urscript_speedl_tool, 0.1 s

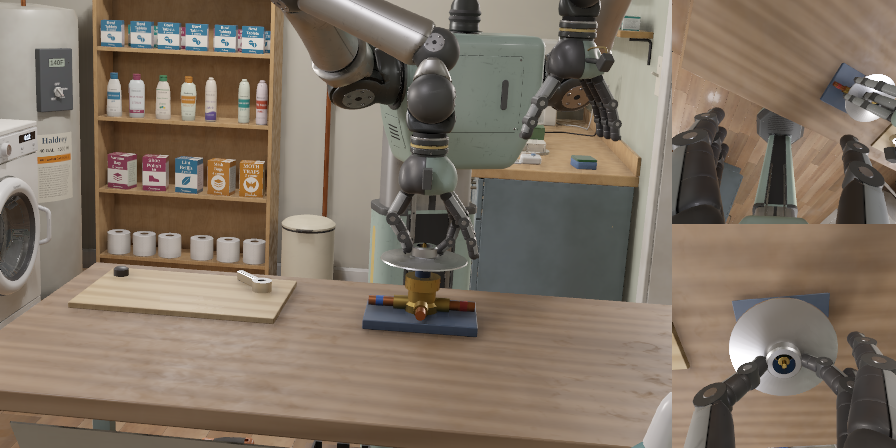R 157 384 1553, 1 100 1, 99 -1 -11, 34, tips 0 -27 144, 23 78 145, 0 25 146, -23 78 145. L 390 201 1631, 0 100 0, -96 0 -27, 126, tips 0 76 145, 23 -74 147, 0 -74 147, -23 -74 147. Base. Camera 1393, 1 22 97, 100 -4 0

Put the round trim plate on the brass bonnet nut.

speedl(in_tool([-0.002, 0.001, 0.028, 0.00, 0.00, 0.00]), a=5) # right
rq_move(216) # right
set_thumb([0.000, 0.000, 0.000]) # right
set_index([0.000, 0.000, 0.000]) # right
set_middle([0.000, 0.000, 0.000]) # right
set_ring([0.000, 0.000, 0.000]) # right
speedl(in_tool([0.000, 0.000, 0.000, 0.00, 0.00, 0.00]), a=5) # left
rq_move(0) # left
set_thumb([0.000, 0.000, 0.000]) # left
set_index([0.000, 0.000, 0.000]) # left
set_middle([0.000, 0.000, 0.000]) # left
set_ring([0.000, 0.000, 0.000]) # left
set_base([0.000, 0.000, 0.00])
